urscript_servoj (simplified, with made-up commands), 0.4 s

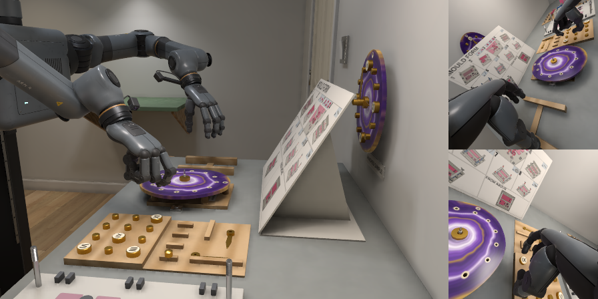R joints 104 82 -126 141 39 -66 117, 488 -210 57, -1 0 -100, 93 -37 -1, 18, tips 17 22 108, 26 71 109, 6 44 74, -13 40 67. L joints 67 87 -70 115 -89 43 -173, 507 156 101, -1 0 -100, -80 60 0, 82, tips 17 3 124, 28 -96 124, 6 -96 125, -17 -96 121. Torso joints 626. Base. Camera 765 -876 313, -17 95 -25, 98 18 0
right: servoj([1.8133, 1.4389, -2.1971, 2.4661, 0.6861, -1.1505, 2.0434])
right: rq_move(206)
right: set_thumb([0.017, 0.022, 0.108])
right: set_index([0.026, 0.071, 0.109])
right: set_middle([0.006, 0.044, 0.074])
right: set_ring([-0.013, 0.040, 0.067])
left: servoj([1.1622, 1.5223, -1.2191, 2.0018, -1.5583, 0.7508, -3.0170])
left: rq_move(37)
left: set_thumb([0.017, 0.003, 0.124])
left: set_index([0.028, -0.096, 0.124])
left: set_middle([0.006, -0.096, 0.125])
left: set_ring([-0.017, -0.096, 0.121])
set_torso([0.626])
set_base([0.000, 0.000, 0.0000])

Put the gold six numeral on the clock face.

right: servoj([1.6316, 1.9093, -2.2115, 2.4511, 0.5516, -0.6308, 1.3009])
right: set_middle([0.006, 0.044, 0.075])
left: servoj([1.1635, 1.5213, -1.2191, 2.0001, -1.5580, 0.7531, -3.0174])
left: set_thumb([0.017, 0.002, 0.124])
set_base([0.000, 0.000, 0.0003])
